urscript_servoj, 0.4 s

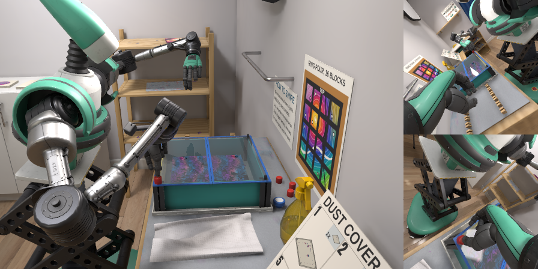R joints 42 62 -22 134 111 -97 -57, 304 -168 148, 1 -2 -100, -49 87 -3, 17, tips 15 25 125, 15 69 125, 6 43 74, -10 40 66, -21 39 60. L joints 94 84 -66 94 140 -97 -75, 412 348 254, -2 -21 -98, 9 97 -21, 11, tips 15 -34 124, 24 -59 125, 7 -60 126, -10 -40 66, -21 -39 60. Torso joints 178. Base. Camera 414 -1032 613, 3 92 -39, 100 -4 -2
servoj([0.7268, 1.0828, -0.3761, 2.3340, 1.9451, -1.6854, -0.9901]) # right
rq_move(211) # right
set_thumb([0.015, 0.025, 0.125]) # right
set_index([0.015, 0.069, 0.125]) # right
set_middle([0.006, 0.043, 0.074]) # right
set_ring([-0.010, 0.040, 0.066]) # right
set_little([-0.021, 0.039, 0.060]) # right
servoj([1.6377, 1.4733, -1.1503, 1.6375, 2.4366, -1.7011, -1.3117]) # left
rq_move(227) # left
set_thumb([0.015, -0.034, 0.124]) # left
set_index([0.024, -0.059, 0.125]) # left
set_middle([0.007, -0.060, 0.126]) # left
set_ring([-0.010, -0.040, 0.066]) # left
set_little([-0.021, -0.039, 0.060]) # left
set_torso([0.178])
set_base([0.000, 0.000, 0.0000])

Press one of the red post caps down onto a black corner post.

servoj([0.7686, 1.0719, -0.3537, 2.3222, 2.0120, -1.7104, -0.9603]) # right
rq_move(214) # right
set_thumb([0.013, 0.026, 0.125]) # right
set_index([0.015, 0.070, 0.125]) # right
servoj([1.6400, 1.4774, -1.1482, 1.6405, 2.4390, -1.7028, -1.3105]) # left
set_ring([-0.010, -0.040, 0.065]) # left
set_base([0.000, 0.000, -0.0002])
